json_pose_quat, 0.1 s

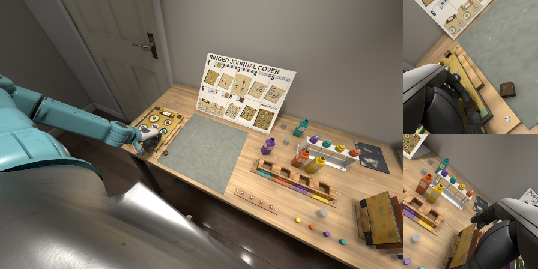R 399 -305 229, 0 0 -100, 100 0 0, 96, tips 15 -12 123, 21 106 124, 4 106 125. L 327 447 17, 0 0 -100, -99 -11 0, 8, tips 18 -30 107, 18 -61 108, 7 -45 63. Base. Head 34 51. Camera 116 42 598, 52 35 -78, 56 -83 0
{"right": {"position": [0.399, -0.305, 0.229], "rotation": [0.001, -0.707, -0.707, 0.001], "gripper": 0.096, "thumb": [0.015, -0.012, 0.123], "index": [0.021, 0.106, 0.124], "middle": [0.004, 0.106, 0.125]}, "left": {"position": [0.327, 0.447, 0.017], "rotation": [0.001, -0.744, 0.669, 0.000], "gripper": 0.008, "thumb": [0.018, -0.030, 0.107], "index": [0.018, -0.061, 0.108], "middle": [0.007, -0.045, 0.063]}, "base": [0.000, 0.000, 0.000], "head": [0.594, 0.889]}

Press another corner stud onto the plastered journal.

{"right": {"position": [0.400, -0.304, 0.229], "rotation": [0.000, -0.707, -0.707, 0.000]}, "left": {"position": [0.327, 0.445, 0.021], "rotation": [0.000, -0.744, 0.668, 0.000], "gripper": 0.000, "thumb": [0.020, -0.047, 0.099], "index": [0.022, -0.044, 0.099]}}
